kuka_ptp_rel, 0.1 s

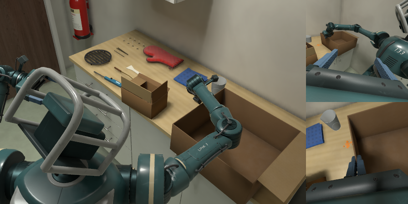R joints 94 53 -98 73 -119 73 71, 624 -470 157, 40 -41 -82, -72 -69 0, 4. L joints 52 38 -12 104 -49 89 -35, 381 139 388, -24 -95 -19, -97 24 1, 110. Torso joints 457. Camera -385 -214 1038, 75 0 -66, 2 -100 2

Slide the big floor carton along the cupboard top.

R: PTP_REL {A1 0.13, A2 0.72, A3 -0.31, A4 3.27, A5 -0.57, A6 1.10, A7 2.37}
R: GRIP(0.3)
L: PTP_REL {A1 -0.33, A2 0.02, A3 0.04, A4 0.07, A5 -0.06, A6 0.01, A7 -0.23}
SET_torso({t1 1.8})
